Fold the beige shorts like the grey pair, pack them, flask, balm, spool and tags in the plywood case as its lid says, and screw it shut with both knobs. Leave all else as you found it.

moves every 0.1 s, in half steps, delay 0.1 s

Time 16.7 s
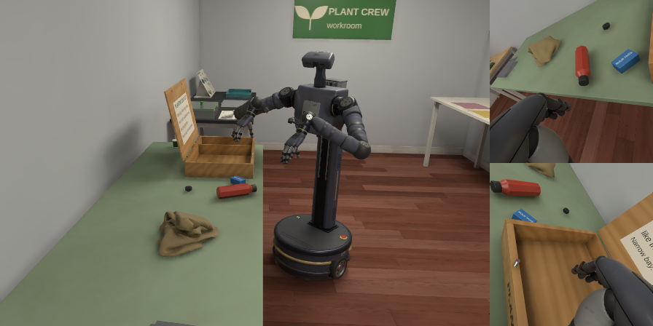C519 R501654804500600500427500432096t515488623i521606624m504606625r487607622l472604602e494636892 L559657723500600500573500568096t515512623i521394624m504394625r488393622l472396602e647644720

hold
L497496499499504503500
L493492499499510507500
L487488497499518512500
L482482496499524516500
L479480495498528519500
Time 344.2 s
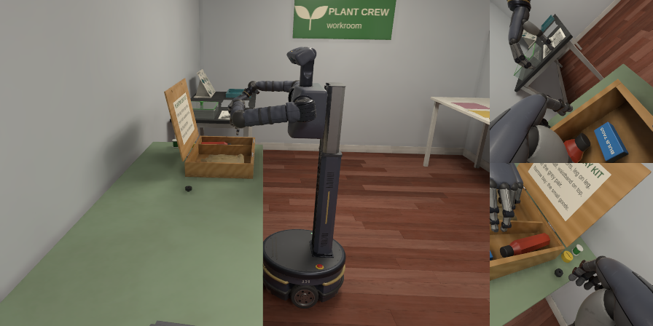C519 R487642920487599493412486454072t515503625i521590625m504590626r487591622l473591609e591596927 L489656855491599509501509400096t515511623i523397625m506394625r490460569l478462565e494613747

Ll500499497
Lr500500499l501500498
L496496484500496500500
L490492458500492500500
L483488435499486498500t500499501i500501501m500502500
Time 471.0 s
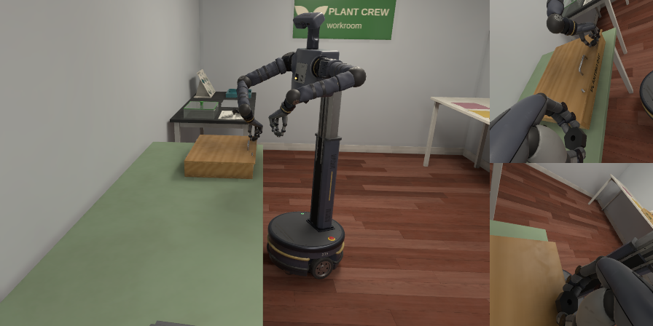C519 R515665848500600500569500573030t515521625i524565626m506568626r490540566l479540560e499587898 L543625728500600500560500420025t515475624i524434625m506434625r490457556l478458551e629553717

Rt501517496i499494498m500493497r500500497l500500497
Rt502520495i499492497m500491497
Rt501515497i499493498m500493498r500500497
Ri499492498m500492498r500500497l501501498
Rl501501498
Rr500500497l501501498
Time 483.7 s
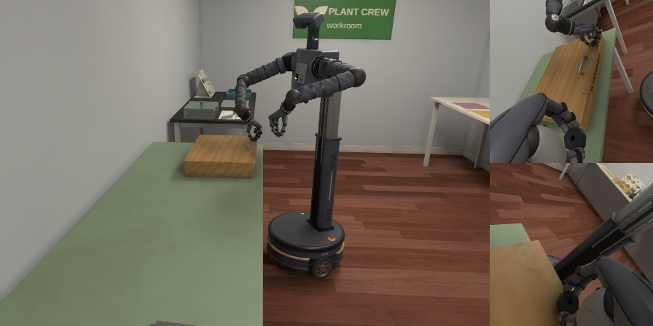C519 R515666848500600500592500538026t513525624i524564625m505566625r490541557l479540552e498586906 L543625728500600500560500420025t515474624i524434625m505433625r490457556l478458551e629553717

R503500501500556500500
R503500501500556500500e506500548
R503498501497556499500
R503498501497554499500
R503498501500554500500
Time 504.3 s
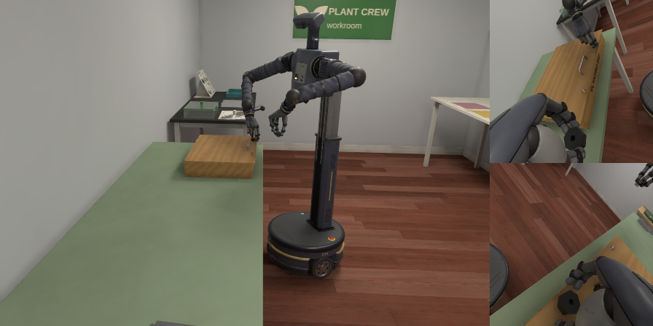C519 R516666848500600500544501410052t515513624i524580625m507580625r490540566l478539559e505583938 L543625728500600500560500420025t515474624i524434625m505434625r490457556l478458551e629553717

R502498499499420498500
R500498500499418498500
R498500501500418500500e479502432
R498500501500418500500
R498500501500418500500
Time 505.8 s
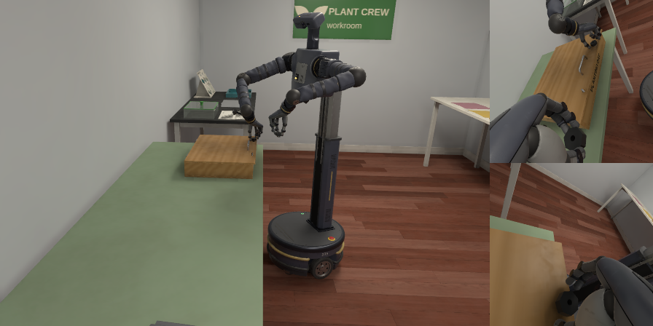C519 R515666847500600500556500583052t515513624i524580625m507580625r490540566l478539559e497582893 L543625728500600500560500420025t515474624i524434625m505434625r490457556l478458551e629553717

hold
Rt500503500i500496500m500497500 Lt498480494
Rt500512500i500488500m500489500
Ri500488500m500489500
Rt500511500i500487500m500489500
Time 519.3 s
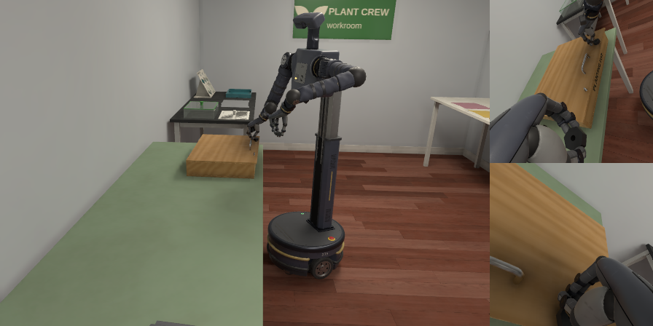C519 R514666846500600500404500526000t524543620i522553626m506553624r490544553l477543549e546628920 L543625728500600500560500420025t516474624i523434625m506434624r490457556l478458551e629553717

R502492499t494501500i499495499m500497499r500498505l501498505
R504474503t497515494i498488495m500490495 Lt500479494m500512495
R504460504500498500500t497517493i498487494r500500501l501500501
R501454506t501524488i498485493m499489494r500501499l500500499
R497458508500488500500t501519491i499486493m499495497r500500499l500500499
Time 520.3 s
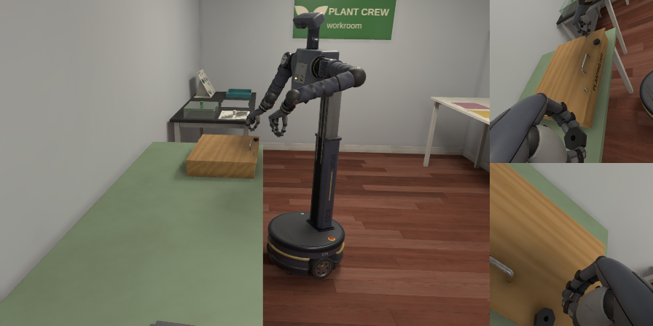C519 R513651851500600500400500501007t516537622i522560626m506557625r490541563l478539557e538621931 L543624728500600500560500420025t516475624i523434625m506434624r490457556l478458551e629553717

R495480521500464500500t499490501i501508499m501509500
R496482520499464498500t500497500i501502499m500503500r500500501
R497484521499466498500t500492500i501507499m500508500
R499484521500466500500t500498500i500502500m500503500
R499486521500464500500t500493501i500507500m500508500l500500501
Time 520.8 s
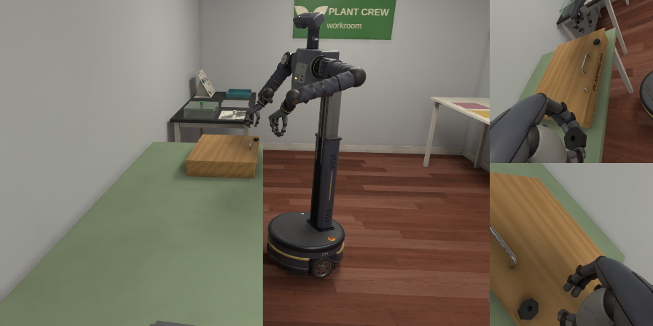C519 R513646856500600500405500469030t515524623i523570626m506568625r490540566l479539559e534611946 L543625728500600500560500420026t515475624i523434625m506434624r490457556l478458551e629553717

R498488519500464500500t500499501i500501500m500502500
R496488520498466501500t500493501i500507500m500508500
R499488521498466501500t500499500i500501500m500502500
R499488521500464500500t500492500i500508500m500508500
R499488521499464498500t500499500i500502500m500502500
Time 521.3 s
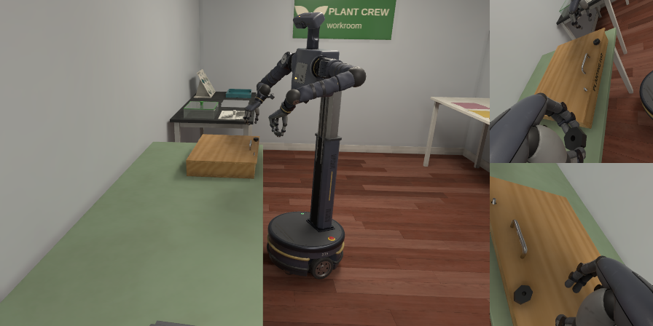C519 R512643862499600500421499439042t515519624i523575626m506576625r490540566l479539560e532596959 L543625728500600500560500420026t515475624i523434625m506434624r490457556l478458551e629553717

R498488519499466498500t500492500i500507500m500507500
R498490519500466500500t500499500i500501500m500502500
R497492517500470500500t500493500i500506500m500506500
R498492514500476500500t500495500
R500494509500486500500 Lt499479494i500507499
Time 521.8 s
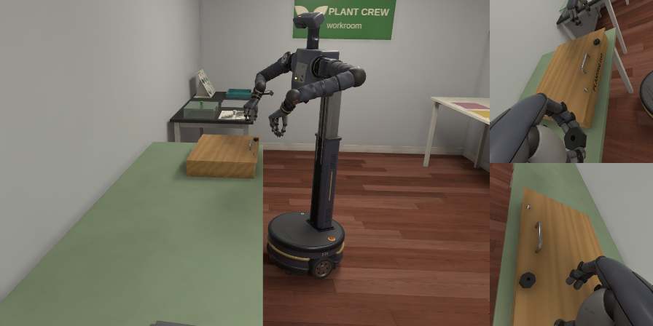C519 R512640866500600500443500418056t515512625i523582626m506583625r490540566l479539560e532583967 L543625728500600500560500420026t515475624i523434625m506434624r490457556l478458551e629553717

hold
hold
hold
L496504509500492500500
L489508519500484500500
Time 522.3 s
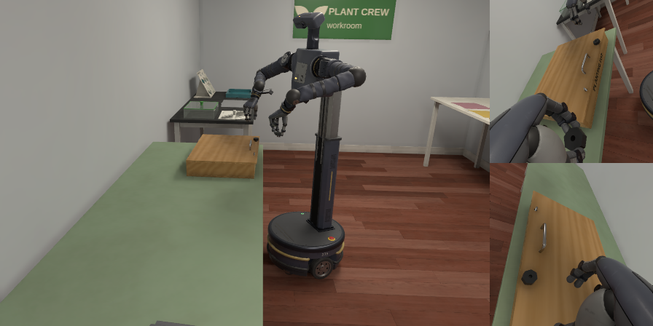C519 R512640867500600500446500416061t515509625i523585626m506585625r490540566l479539560e532582968 L543625728500600500560500420025t514475624i524435625m507434624r490457556l478458551e629553717

L486512525500474500500
L483512529500466500500
L481514530500464500500
L482514531500464500500
L480514532500464500500
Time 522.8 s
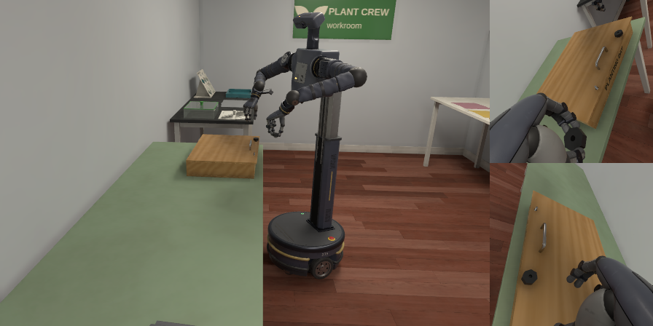C519 R512640867500600500446500416061t515509625i523585626m506585625r490540566l479539560e532582968 L539628735500600500580500439025t514475624i524435625m507434624r490457556l478458551e630554717

L479514533500464500500
L480514535500462500500
L481516534500462500500
L481516534500464500500
L480514532501464502500t502479494
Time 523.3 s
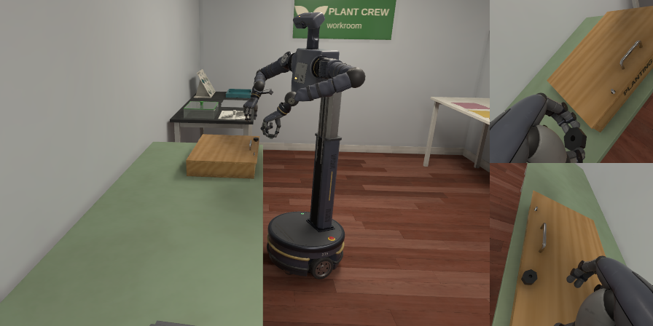C519 R512640867500600500446500416061t515509625i523585626m506585625r490540566l479539560e532582968 L534632744501600500595499469025t514475624i524435625m507434624r490457556l478458551e626554716

L480514532500462500500
L479514533500462500500
L478514531498462501500e455510496
L480514530498462501500e448514499
L480514530500462500500e445518501
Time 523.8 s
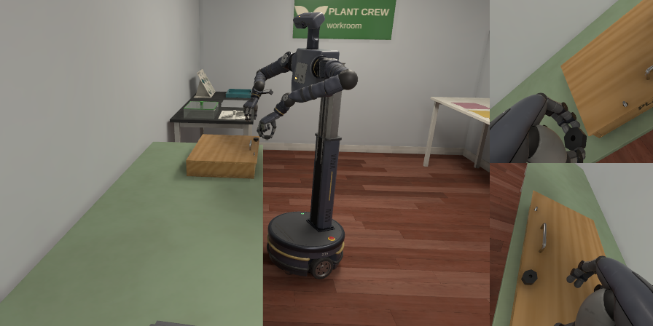C519 R512640867500600500446500416061t515509625i523585626m506585625r490540566l479539560e532582968 L528636753500600500600500503025t515475624i524435625m507434624r490457556l478458551e615557716

L481516530501462502500e444522504
L483518529500462500500
L485518528500462500500
L484516526500464500500
L486516525500464500500
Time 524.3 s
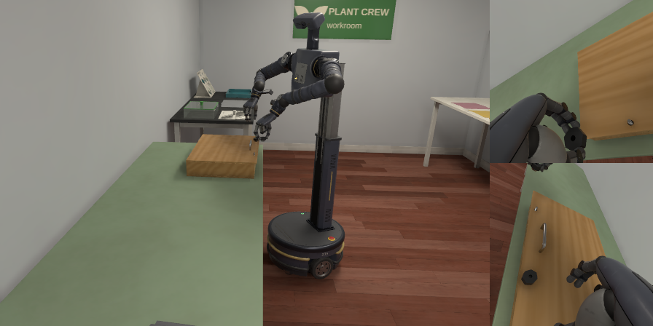C519 R512640867500600500446500416061t515509625i523585626m506585625r490540566l479539560e532582968 L524641761500600500593500537025t515475624i524435625m507434624r490457556l478458551e600564718

L486516525498464501500
L486518525498464501500
L486518525500462500500
L486518525500462500500e440528528
L486518525500464500500e442526532
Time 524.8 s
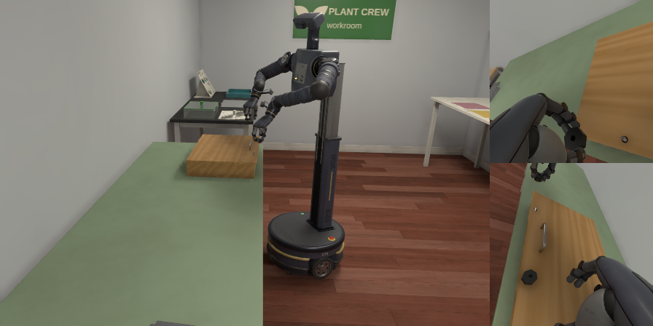C519 R512640867500600500446500416061t515509625i523585626m506585625r490540566l479539560e532582968 L520645768500600500575500566025t515475624i524435625m507434624r490457556l478458551e584573724

L486518525500464500500
L488518524500464500500i498507498m499512496
L486518525500464500500
L488518524499464498500
L487514522499466498500
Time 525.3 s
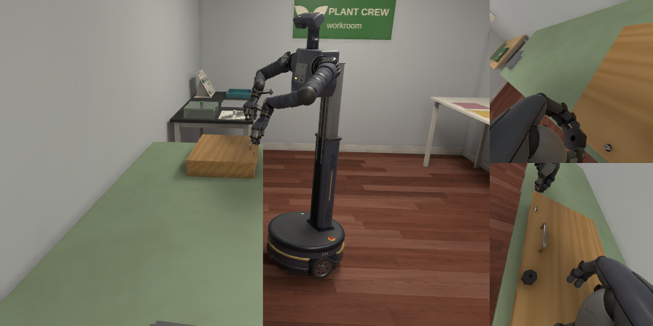C519 R512640867500600500446500416061t515509625i523585626m506585625r490540566l479539560e532582968 L516650775499600500548500587025t515475624i523435625m506434625r490457556l478458551e572581734

L489512519500472500500e469520531
L492512515500478500500e476514523
L496506509
L499502503
hold
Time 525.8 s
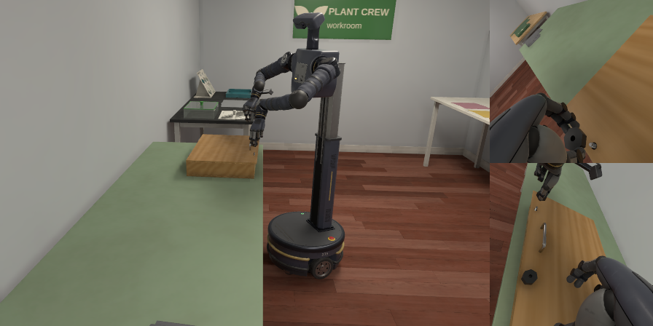C519 R512640867500600500446500416061t515509625i523585626m506585625r490540566l479539560e532582968 L514653779500600500531500595025t515475624i523435625m506434625r490457556l478458551e566585739

hold
L498504501501500502500
L498510501
L498516501500500504500
L500518500
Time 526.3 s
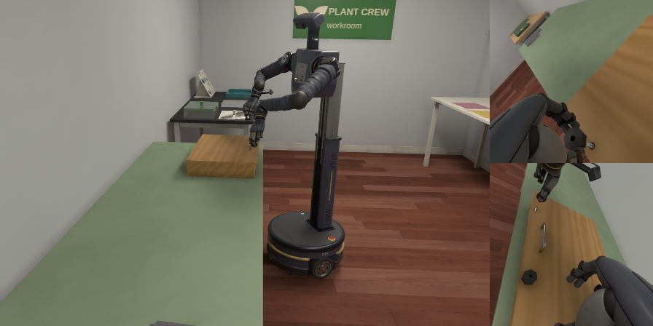C519 R512640867500600500446500416061t515509625i523585626m506585625r490540566l479539560e532582968 L513655779498600500531500595025t515475624i523435625m506434625r490457556l478458551e567586740

L502520499499500503500
L502518499
L502516499
L500514500
L500512500
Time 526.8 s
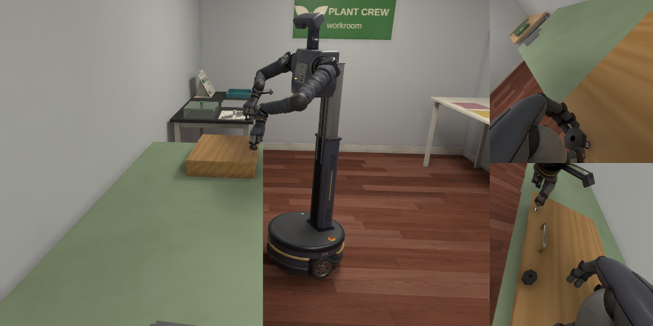C519 R512640867500600500446500416061t515509625i523585626m506585625r490540566l479539560e532582968 L513660778497600500531501595025t515475624i523435625m506434625r490457556l478458551e568588741

L500508500
L500506500
L500506500
L500506500
L500504500
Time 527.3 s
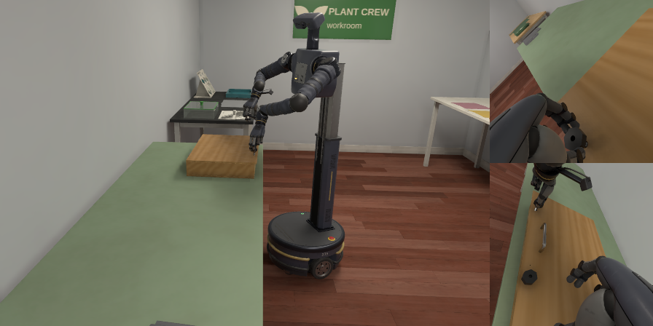C519 R512640867500600500446500416061t515509625i523585626m506585625r490540566l479539560e532582968 L513662778497600500531501595025t515475624i523435625m506434625r490457556l478458551e568589741

L500504500
hold
L500502500
hold
hold
hold
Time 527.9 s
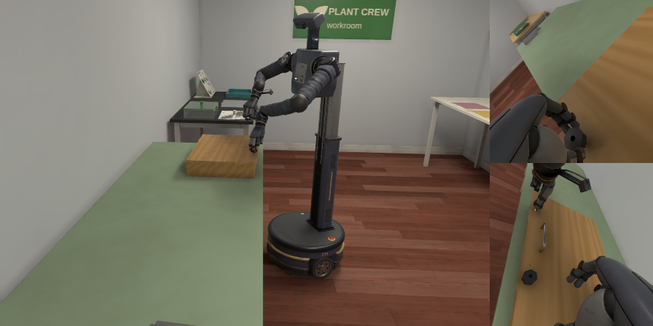C519 R512640867500600500446500416061t515509625i523585626m506585625r490540566l479539560e532582968 L513663779497600500531501595025t515475624i523435625m506434625r490457556l478458551e568590741

L502502499
hold
L500504500
L500506500
L500506500
L500504500
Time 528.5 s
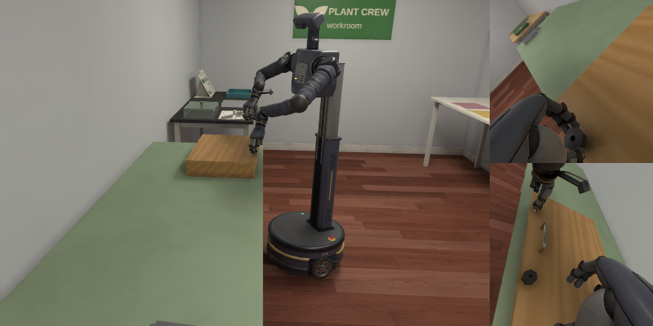C519 R512640867500600500446500416061t515509625i523585626m506585625r490540566l479539560e532582968 L513664778497600500531501595025t515475624i523435625m506434625r490457556l478458551e568590742

L500504500
L500504500
hold
L500502500
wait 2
L500500500500510500500e501488493
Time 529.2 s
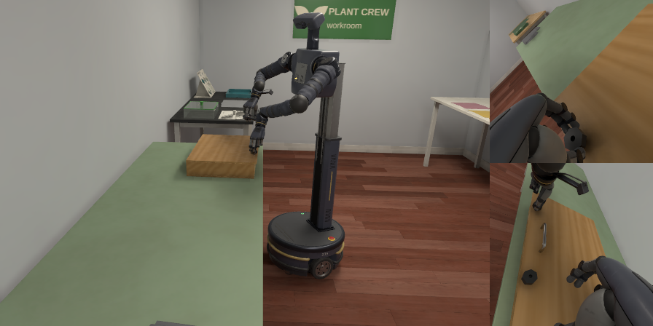C519 R512640867500600500446500416061t515509625i523585626m506585625r490540566l479539560e532582968 L513665779497600500531501595025t515475624i523435625m506434625r490457556l478458551e568591742

L500500500500524500500t500479494i499508497e506482486
L500502500500538500500
L500502500501548502500
L502500499501554502500e520472470
L501500497500556500500
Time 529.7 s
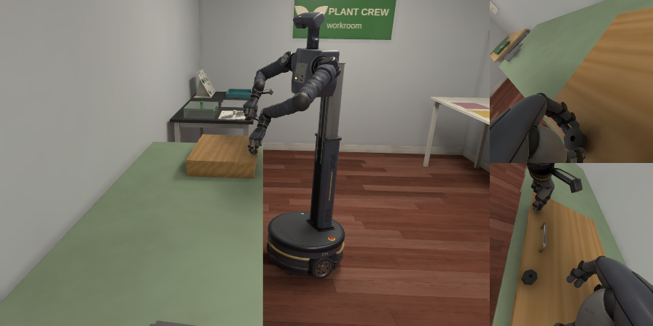C519 R512640867500600500446500416061t515509625i523585626m506585625r490540566l479539560e532582968 L514665779497600501558501581025t515475624i523435625m506434625r490457556l478458551e572585736

L499500498500554500500
L499500498500554500500
L501500497500554500500e523470475
L501500497500554500500
L501500497500554500500
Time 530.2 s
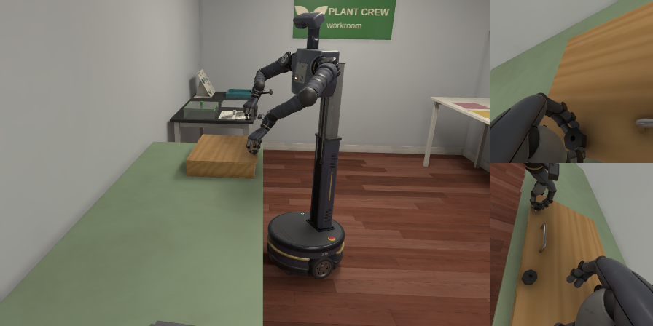C519 R512640867500600500446500416061t515509625i523585626m506585625r490540566l479539560e532582968 L514665779498600502590501543025t515475624i523435625m506434625r490457556l478458551e578577729

L501500497500554500500e518470482
L501500497500554500500
L501500497501554502500
L500500496503554501500e498462492
L498500496502554499500
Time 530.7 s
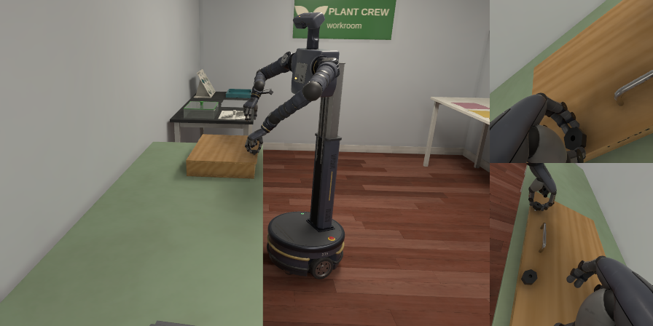C519 R512640867500600500446500416061t515509625i523585626m506585625r490540566l479539560e532582968 L514665779499600503600502493025t516475624i523434625m506434625r490457556l478458551e581569725

L498502496500554500500t498480494i499508498
L499500498500554500500
L499500498500552500500
L498500496500552500500
L498500496500552500500
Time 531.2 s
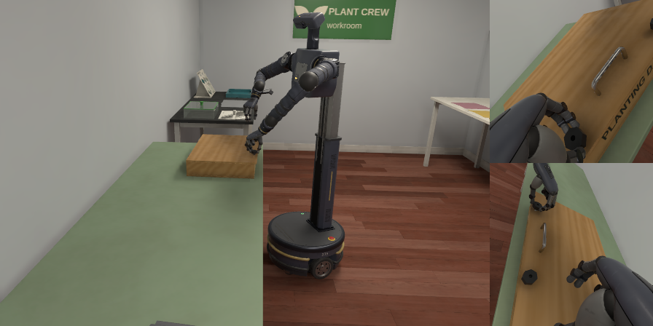C519 R512640867500600500446500416061t515509625i523585626m506585625r490540566l479539560e532582968 L514665779500600503584502446025t515474624i524434625m506434625r490457556l478458551e572557728

Re500500500 L496500497500552500500e454470528
Re500500500 L496500497500552500500e465486524
Re500500500 L496500497499554498500e474498520
L496500497499554498500
Re501500502 L498500496500554500500e484516513
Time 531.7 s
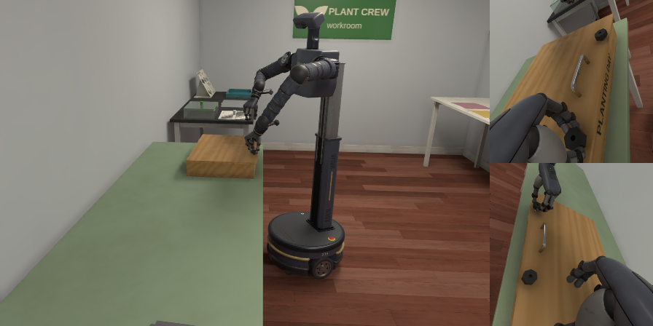C519 R512640867500600500446500416061t515509625i523585626m506585625r490540566l479539560e532582968 L514665779502600503548501412025t515474624i524434625m506434625r490457556l478458551e563554734

L496500497500554500500e491526509
L496500497498552501500e491530509
Re496492500 L496500497498552501500e488530511
L496500497500554500500e486534516
L496500497500554500500e485534519
